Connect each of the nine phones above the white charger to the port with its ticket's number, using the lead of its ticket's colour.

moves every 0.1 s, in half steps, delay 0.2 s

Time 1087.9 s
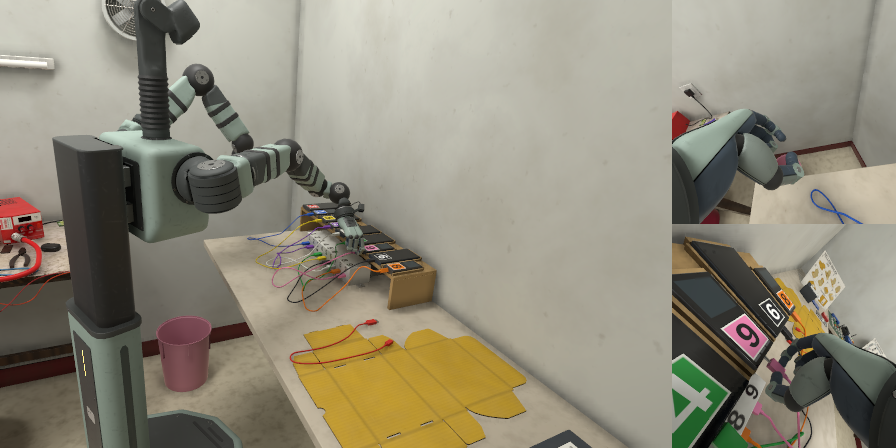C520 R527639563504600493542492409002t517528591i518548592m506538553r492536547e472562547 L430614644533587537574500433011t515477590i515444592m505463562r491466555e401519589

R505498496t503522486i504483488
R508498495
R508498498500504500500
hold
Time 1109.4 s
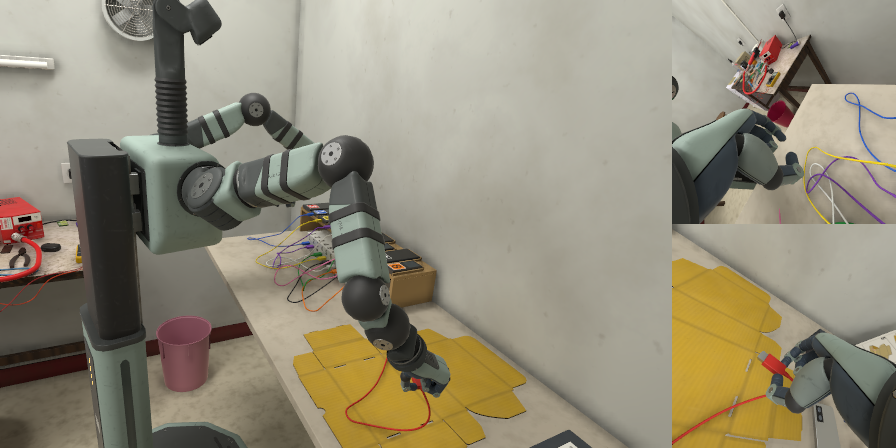C520 R551636408497598521599500515005t515526591i516550592m505538554r492536547e507540425 L468617599499599512600500504011t515477590i515444592m505463562r491466555e446535565

R503498567502490501500t501505498 B501485477
R505498572500490500500 B500485477
R504498573500492500500 B500485476
R503496574500492500500 B501484476
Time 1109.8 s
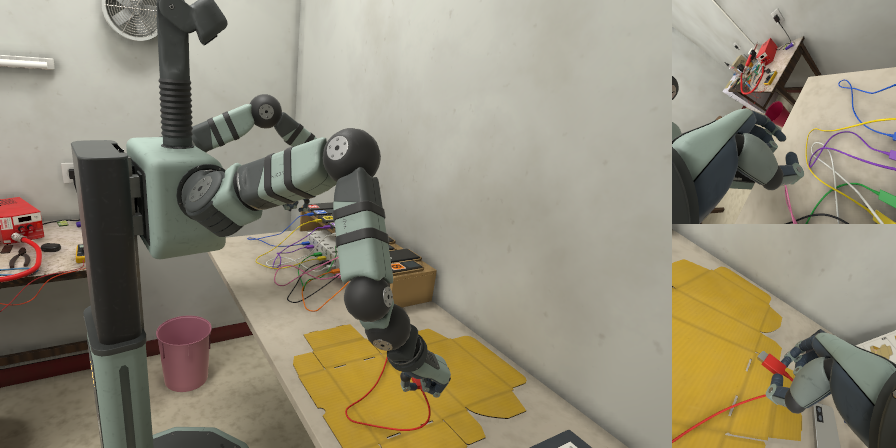C520 R551636407496598521599500516005t515526591i516550592m505538554r492536547e510536421 L480617589500599512600500497011t515477590i515444592m505463562r491466555e455535557

R504496574500490500500 B501484476
R505498574500490500500 B501484476
R504498575500490500500 B500484475
R501498576500490500500 B500484475
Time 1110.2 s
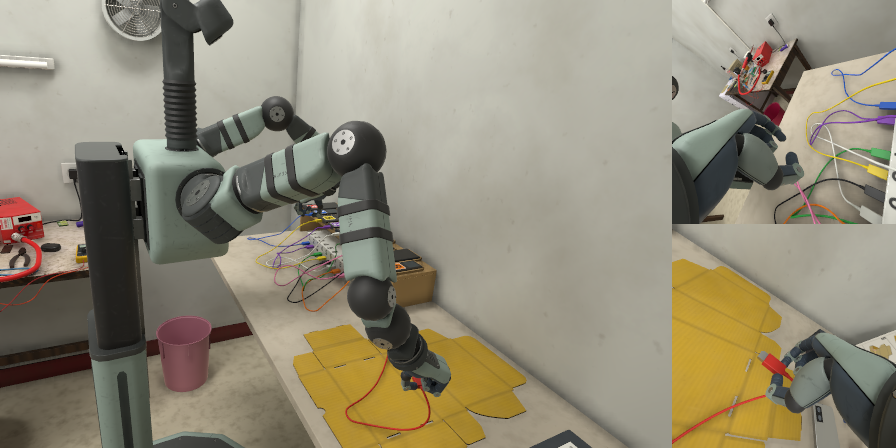C520 R551636408496598521599501515005t515526591i516550592m505538554r492536547e511533417 L489617579501599512600500491011t515477590i515444592m505463562r491466555e465535547

R501496576500490498500 B501484476
R502496576500490500500 B501484476
R506498576500490500500 B501484475
R505498574500490500500 B500484475
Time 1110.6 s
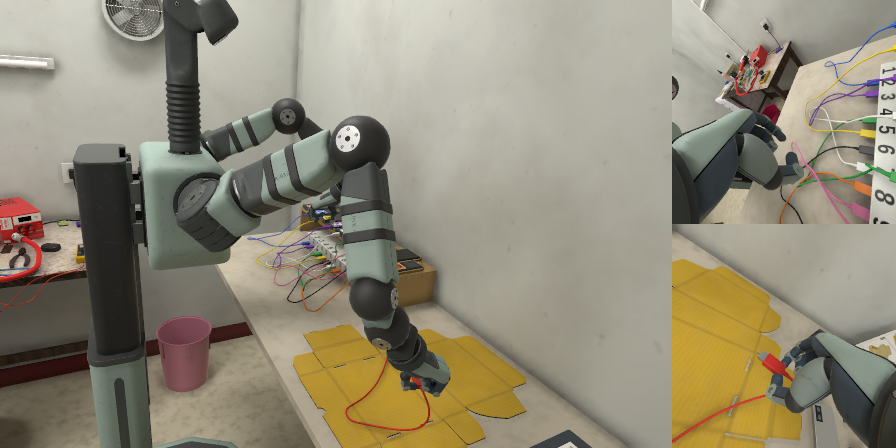C520 R551636408497598521599500515005t515526591i516550592m505538554r492536547e512530412 L502617565502599512598500482011t515477590i515444592m505463562r491466555e473535537

R503498573500490500500 B500484476
R502498573500490500500 B501484477
R502496572500490500500 B501485477
R505496571500490500500 B501485477
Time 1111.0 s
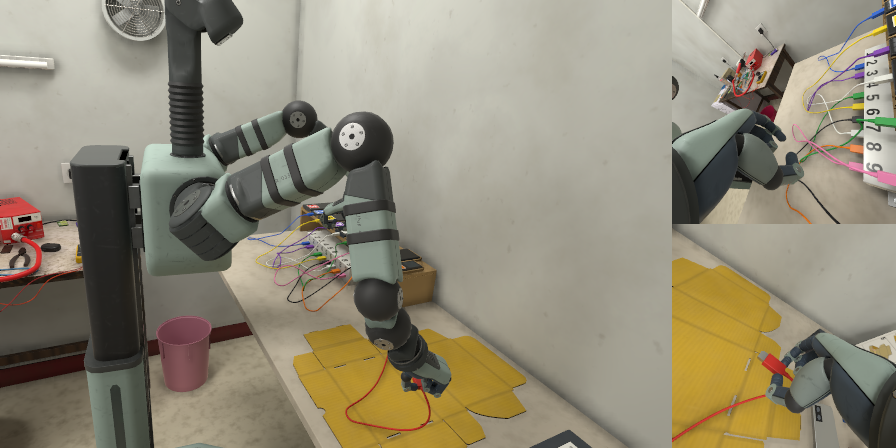C520 R551636407496598521599501515005t515526591i516550592m505538554r492536547e512528409 L512617552503599512597500475011t515477590i515444592m505463562r491466555e481535526

R504496570500492500500 B500485477
R502498568500492500500 B500485478
R501498566500490498500 B501486478
R502498564500490498500 B501486479
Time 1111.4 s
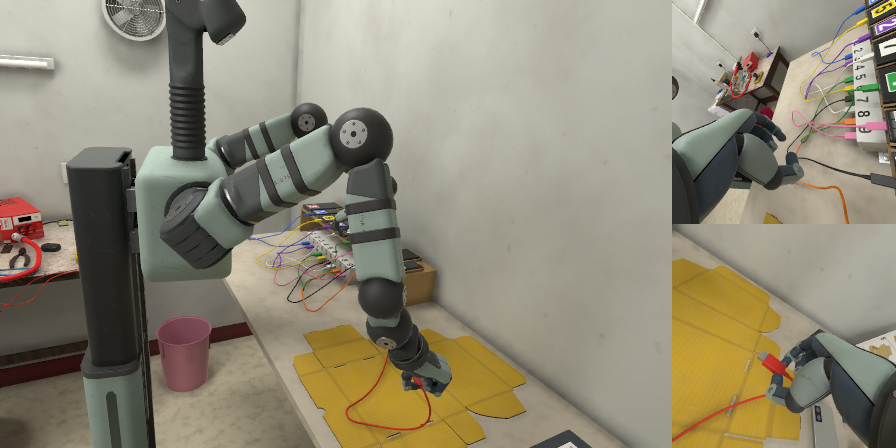C520 R551636407496598521599501515005t515526591i516550592m505538554r492536547e511527406 L520617539504599512595500468011t515477590i515444592m505463562r491466555e487535515

R505498564500492500500 B500487479
R504498560500492500500 B500487480
R503496558500492500500 B501488481
R502498556500494500500 B501488482
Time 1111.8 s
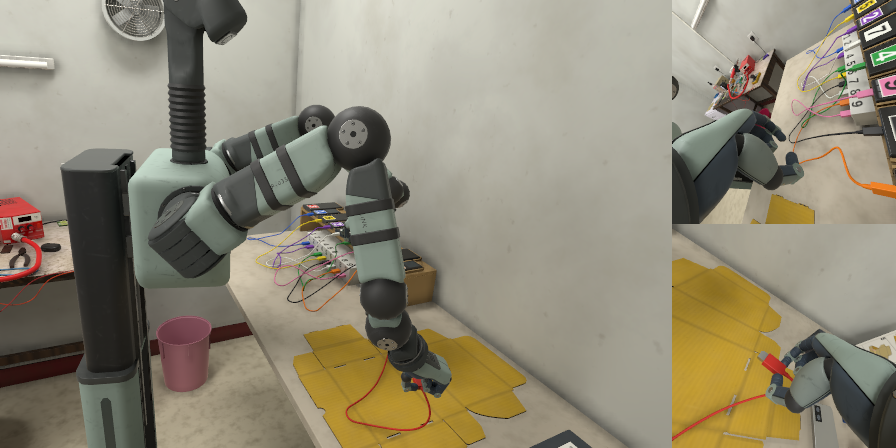C520 R551636407496598521599501516005t515526591i516550592m505538554r492536547e510526404 L527617526505599511593500462011t515477590i515444592m505463562r491466555e492535504

R504498554500494500500 B501488483
R503498550500494500500 B500489484
R501498548500494498500 B500490484
R501498546500494498500 B500491485
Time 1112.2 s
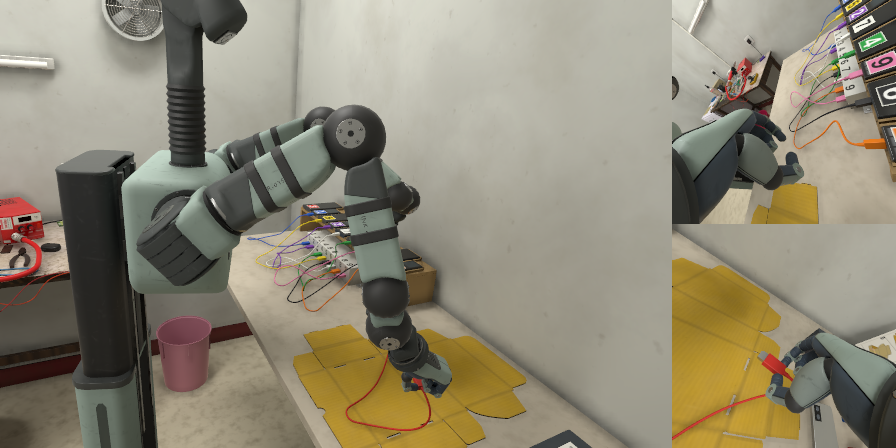C520 R551636407496598521599501515005t515526591i516550592m505538554r492536547e508526403 L531617517505599511591500458011t515477590i515444592m505463562r491466555e497535495

R501496542500494500500 B501491486
R502498540500494500500 B501492488
R501498536500496500500 B500492489
R501498532500496500500 B500493490
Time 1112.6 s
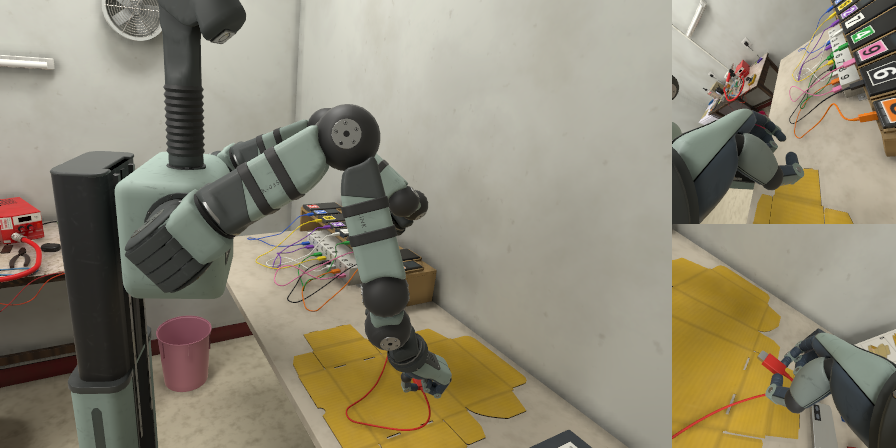C520 R551636407496598521599500515005t515526591i516550592m505538554r492536547e506526401 L535617507506599511589500454011t515477590i515444592m505463562r491466555e499535487

R501498528500496500500 B500494490
R501498526500496500500 B501495491
R500498524 B500495493
R500498520500498498500 B500496494
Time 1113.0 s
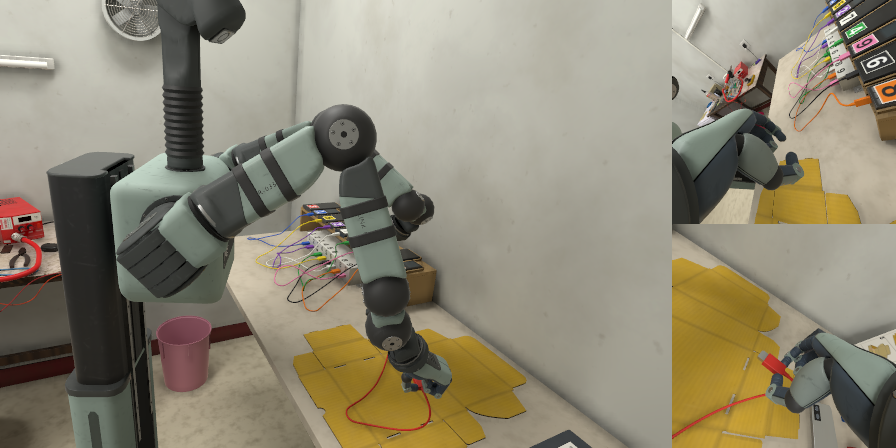C520 R551636407496598521599501515005t515526591i516550592m505538554r492536547e505526400 L537617500506599511587500450011t515477590i515444592m505463562r491466555e501535482

R499498515 B500497495
R498498511500498500500e501506516 B501497496
R498498509e500506512
R499500504e501504504 B500499499
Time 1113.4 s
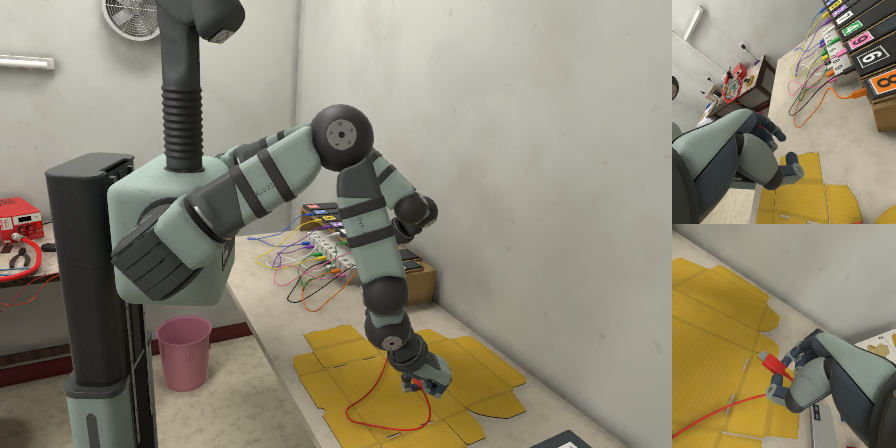C520 R551636407497598521599500515005t515526591i516550592m505538554r492536547e504526400 L539617497506599511586500449011t515477590i515444592m505463562r491466555e502535478

Re502502502
hold
hold
hold
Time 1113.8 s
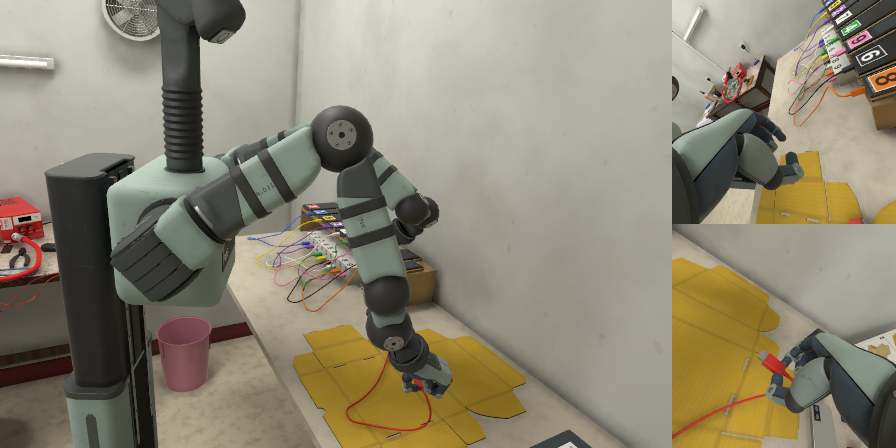C520 R551636407496598521599500515005t515526591i516550592m505538554r492536547e504526401 L539617496506599510586500449011t515477590i515444592m505463562r491466555e502535477

hold
R497498507 B500499499
R495498517500498500500 B502497495
R494498530500496500500 B503494490
R496500540500494500500 B504491487
